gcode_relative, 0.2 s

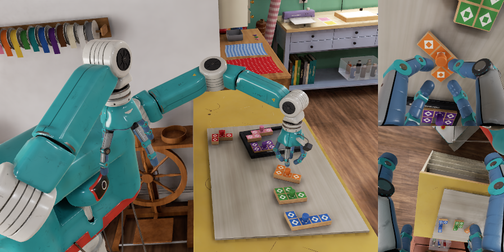R 288 31 375, 0 0 -100, 0 100 0, 126, tips 0 -73 123, 72 0 123, 0 72 123, -72 0 123. L 495 525 93, 0 0 -100, 12 -99 0, 30, tips 0 21 123, 22 0 123, 0 -22 123, -22 0 123. Base. Camera 752 -352 770, -52 69 -51, 82 56 -9

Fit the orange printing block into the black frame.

T2 G91 G1 X-0.1 Y0.4 Z-20.0 A-0.2 B-0.3 C-0.3 S30.0
